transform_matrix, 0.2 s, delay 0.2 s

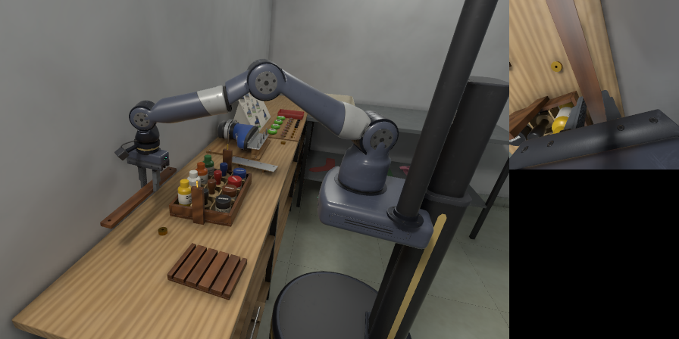R 669 284 112, 6 1 -100, 99 12 6, 31. Base. Camera 121 884 564, 29 -84 -45, -93 -35 5
matrix: -0.117 0.991 0.064 0.669 0.993 0.116 0.008 0.284 0.000 0.064 -0.998 0.112; gripper: 0.031
base: 0.000 0.000 0.000

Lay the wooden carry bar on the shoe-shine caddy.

matrix: -0.128 0.992 0.002 0.625 0.992 0.128 0.005 0.216 0.005 0.003 -1.000 0.166; gripper: 0.000
